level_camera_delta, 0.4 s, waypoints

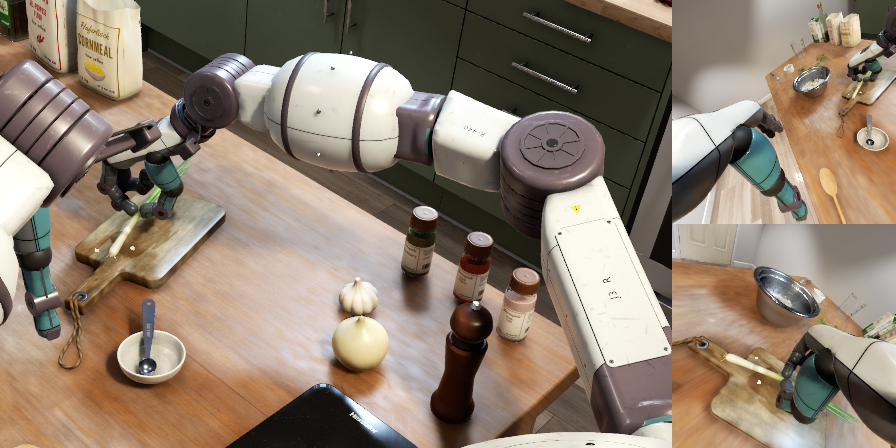R -199 850 1183, 0 100 -1, -94 1 34, 0, tips 24 45 133, 27 68 136, 9 54 84. L -251 610 723, 0 100 0, 74 0 -67, 119, tips 22 14 152, 30 -130 154, 6 -130 154. Camera 904, 6 58 81, 99 -10 0

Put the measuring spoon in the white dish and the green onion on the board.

R500511500500500500501t502502500i500497499m500500499 L500500500
